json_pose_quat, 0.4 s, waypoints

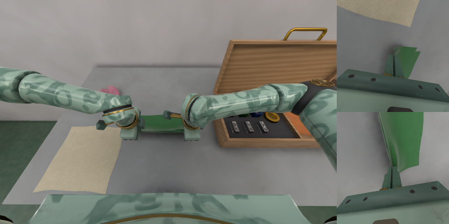R 373 -78 53, 19 0 -98, 98 1 19, 2. L 375 130 52, 18 -1 -98, 98 0 18, 2. Base. Head 0 54. Camera 160 0 491, 58 0 -81, 0 -100 0
{"right": {"position": [0.373, -0.078, 0.053], "rotation": [0.068, 0.701, 0.707, 0.065], "gripper": 0.002}, "left": {"position": [0.375, 0.130, 0.052], "rotation": [0.066, 0.706, 0.702, 0.063], "gripper": 0.002}, "base": [0.000, 0.000, 0.000], "head": [0.001, 0.950]}

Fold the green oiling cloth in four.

{"right": {"position": [0.378, -0.079, 0.096], "rotation": [0.031, 0.703, 0.710, 0.029], "gripper": 0.000}, "left": {"position": [0.380, 0.131, 0.095], "rotation": [0.031, 0.709, 0.704, 0.031], "gripper": 0.000}, "head": [0.000, 0.950]}
